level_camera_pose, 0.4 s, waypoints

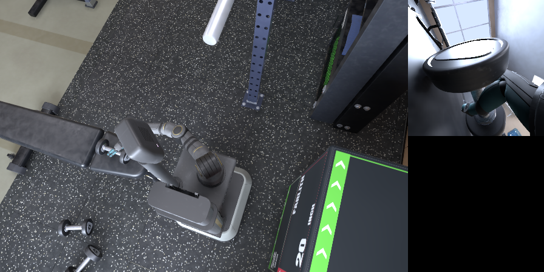R -684 1509 484, -71 66 -25, -36 -64 -68, 45, tips 13 11 105, 18 68 105, 4 68 105. Camera 2013, -9 93 35, 100 10 0
R329877371429566475464436432045t500500500i500500500m500500500

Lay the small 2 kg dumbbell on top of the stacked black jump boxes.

R329877371429566475464436432039t500504500i500496500m500496500
